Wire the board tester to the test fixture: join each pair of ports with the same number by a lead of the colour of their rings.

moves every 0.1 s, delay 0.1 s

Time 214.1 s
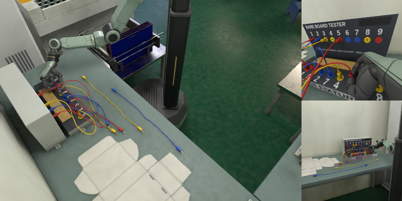C551 R357738468541578452425499434003t525540628i526569630m508554576r486552567e435696547

R500499500t500497500i499503500
R500495500t500496500i499504500
R501491499m500500501r500500501
R502489499t499500500i500503500m500499506r500498506
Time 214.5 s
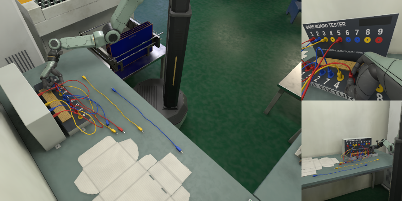C551 R357737468541578452425499434007t525537628i524572630m508554576r486552567e435696547

R502489499t498501500m500498509r500497508
R501493500i500501500m500498509r500497508
R500498500m500500507r500499506
Rr500500504
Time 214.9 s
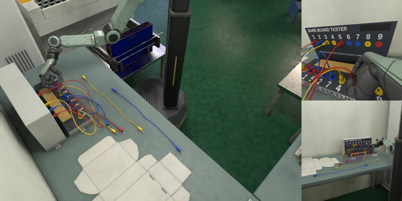C551 R357733468541578452425499434007t523537628i524575630m508552585r486548575e435697547

Rt499500500m500501503
Rt499501500i500499500
Rt499504500i500495500r500500501
hold
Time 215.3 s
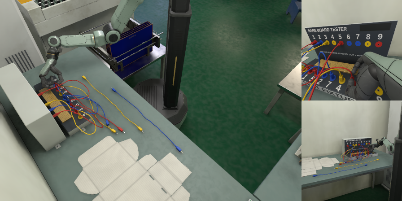C551 R357733467541578452425499434007t522538628i524574630m508553589r486548579e435697547

Rt500503500i500495500
Rt500502500i500495500
Rt500502500i500495500
Rt500503500i500499500
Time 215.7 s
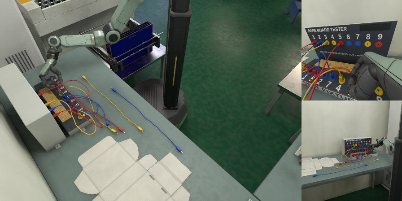C551 R357733467541578452425499434000t522541629i524569631m508553590r486548580e435697547

Rt501509495i502491494m500500499r500500499
Rt503519488i504481487m500499496r500500496
Rt505528481i507473479
Ri506473479m500500496r500500496
R500503500t504529481i506471479m500500496r500500497
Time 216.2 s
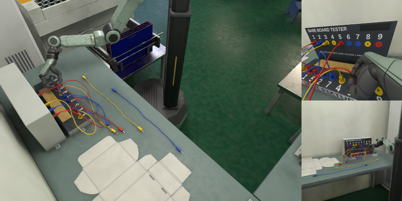C551 R357733468541578452425499434000t522542629i525568631m508552586r486548577e435697547

R500507500m500500496r500500497
R500511500m500500496r500501497
R501516500
R501518499i506471478m500500496r500501497
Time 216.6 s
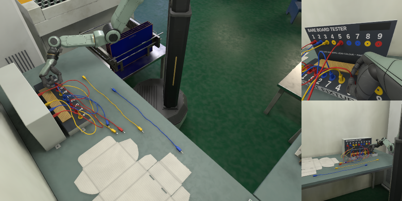C551 R357734468541578452425498434000t522542629i525568632m508552581r486549573e435696547

R501523500
R501520499m500501497r500501497
R502515499
hold
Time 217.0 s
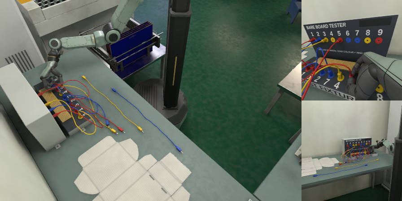C551 R357738468540578451425498434000t524542629i525568631m508552577r486550569e435696547

Rt503530481m500501499r500501499
hold
R502508499
R502504499
R502502499
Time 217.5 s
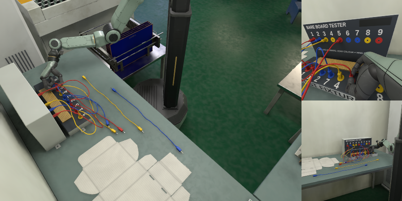C551 R357738468540578452425498434000t524542629i525568631m508554576r486551568e435697547

R502500499
R502499499
R501498499
hold
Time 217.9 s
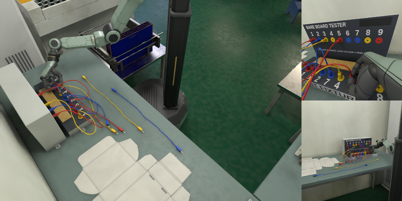C551 R357737468541578452425499434000t523542629i525568632m508554576r486551568e435697547

hold
R501495499
R501492499
R500497500
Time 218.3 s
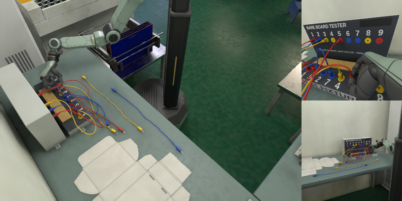C551 R357737468541578452425499434000t521543629i525569633m508554576r486551568e435697547

R500504500
R500512500
R500518500
R501517499
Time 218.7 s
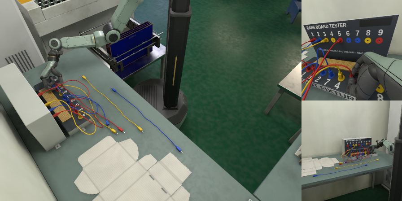C551 R357737468541577451425498434000t522542628i525569632m508554576r486551568e435696547

R501516499
hold
hold
R501510499
R501506499
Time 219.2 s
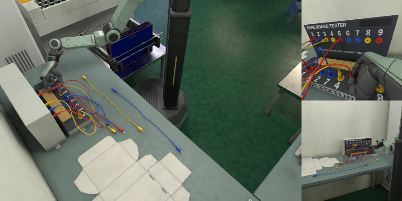C551 R357738468540578451425497434000t523542628i525568632m508554576r486551568e435696547

R501503499
R501501499
R501499499
R501498499
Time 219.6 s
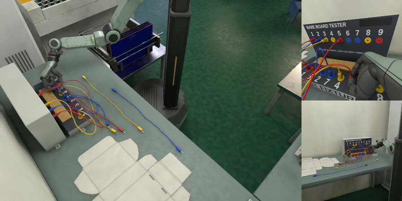C551 R357737468541578452425499434000t522542628i525568632m508554576r486551568e435697547

hold
hold
Rt502516492i503483490
R500500500t501500500i500499500
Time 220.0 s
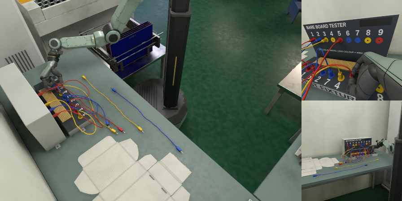C551 R357737468541578452425499434000t522542629i525568632m508554576r486551568e435697547

Rt500499500i500501500
R501501500
R501502500t500499500i500501500
hold
R499498501t500495499i499505499m500500501r500500501
R498492503t501490501i499510498m500499506r500498505
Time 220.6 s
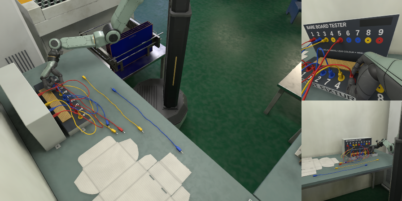C551 R357737467541578452425499434003t522540629i524571633m508554576r486551568e435697547

R497485505t501492500i499509498m500498509r500499506
R497481507502500501500t500497500i499504499m500498509r500499506
R500472507504500504500t500501499m500500507r500499506
R506465507506500506500t500502500i500499500r500499505
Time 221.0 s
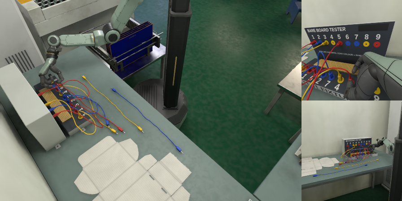C551 R356732469540578453425499434015t522532629i523580631m508552585r486550574e434696547

R513461505509499508500m500501503r500499504
R519459502511499509500
R523458500512499511500
R528457500513499512500
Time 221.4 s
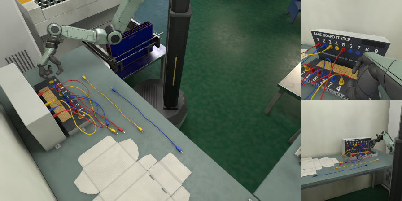C551 R361716472530588463425498434013t522534629i523579631m508553589r486548579e438698546

R534460500515498513500
R541466499516498514500
R546478499517499514500
R550493499517499514500
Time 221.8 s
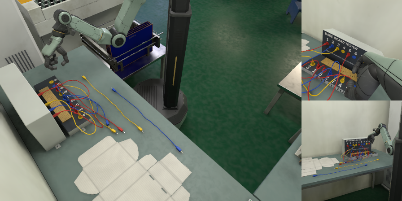C551 R374699473511598483426497433013t522534629i523579631m508553590r486548579e444700540

R551508499517498514500
R549520499517498514500
R546530499516499514500
R542538499516499514500
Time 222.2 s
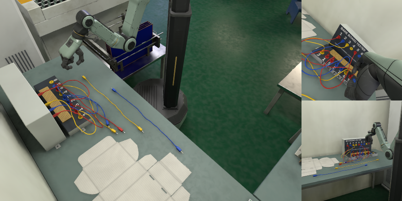C551 R394701474489599507428497431013t522534629i523579631m508553590r486548579e461706537

R540542499516499514500
R539542500516499514500
R540540500515499514500
R541535500515499513500
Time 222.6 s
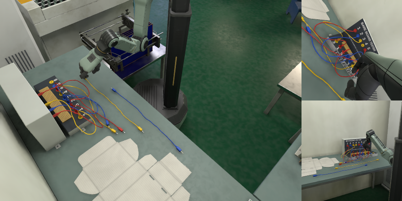C551 R411717475468590530429498430013t522534629i523579631m508553590r486548579e480712546

R542529500515499513500
R541524500513499512500
R538522500512499511500
R530518500510500508500
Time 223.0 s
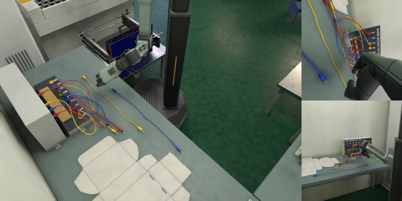C551 R429730475451573547430499429013t522534629i523579631m508553590r486548579e488714552

R522515500507500505500
R512512500504500503500
R504509500
R501505500
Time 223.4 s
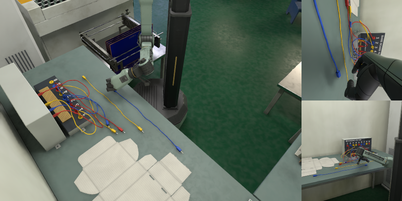C551 R439736476443561555431500428013t522534629i523579631m508553590r486548579e490714552

hold
hold
hold
R499504500t500502500i500497500
R498509500t500502499i500497499
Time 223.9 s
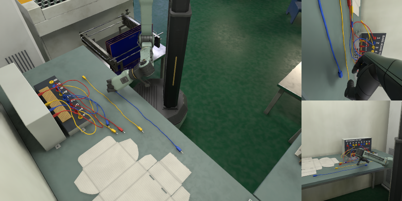C551 R439738476443561555430500428013t522534629i523579631m508553590r486548579e490714552

R498514500500501500500t501509496i502491496m500500497r500500497
R498519501t500501500i500499500m499500500r500500501
R498519501t500503499i500496499m500500499r500500499
R499516501t499497502i499504502m500500502r500500502
